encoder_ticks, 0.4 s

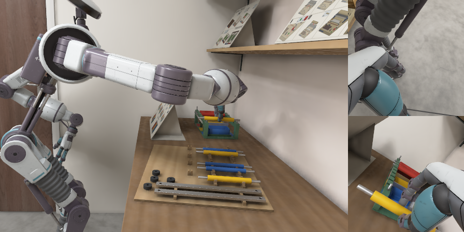R joints 100 60 -80 90 124 -46 -54, 783 -248 975, 12 27 -96, 39 87 30, 14, tips 21 41 153, 34 75 154, 9 75 154. L joints -34 35 8 128 50 -87 -62, -4 355 619, -53 33 -78, -1 92 40, 119, tips 21 14 152, 30 -130 154, 6 -130 154. Torso joints 454. Base. Camera -14 -1360 1280, 42 88 -23, 91 -42 6
3187,2726,1133,3071,3457,1523,1428,14,21,41,153,34,75,154,9,75,154,1657,2449,2138,3505,2611,1059,1348,119,21,14,152,30,-130,154,6,-130,154,454,0,0,2048

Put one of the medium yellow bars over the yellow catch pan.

3196,2616,1143,3009,3454,1558,1443,1,23,60,147,32,67,152,8,66,150,1656,2449,2138,3504,2611,1060,1347,119,21,14,152,30,-130,154,6,-130,154,455,0,0,2048
